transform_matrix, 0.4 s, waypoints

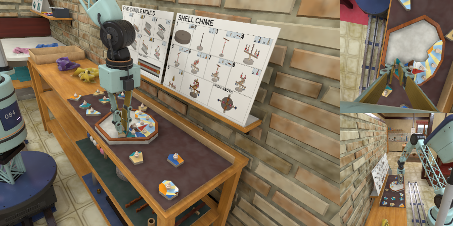R 763 -185 70, 0 0 -100, 67 75 0, 15. Base. Camera 975 -872 522, -4 88 -48, 99 8 7
matrix: -0.746 0.666 -0.004 0.763 0.666 0.746 -0.002 -0.185 0.001 -0.004 -1.000 0.070; gripper: 0.015
base: 0.000 0.000 0.000

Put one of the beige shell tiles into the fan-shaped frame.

matrix: -0.746 0.666 -0.003 0.765 0.666 0.746 -0.003 -0.185 0.000 -0.004 -1.000 0.061; gripper: 0.000
